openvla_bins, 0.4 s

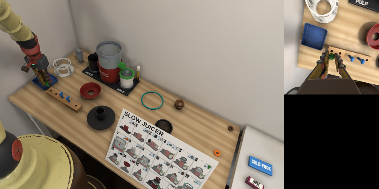R -537 -74 1019, -9 62 78, 97 23 -8, 19. Base. Camera 904, 9 -62 -78

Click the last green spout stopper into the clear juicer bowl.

135 81 71 128 128 128 19 128 128 128
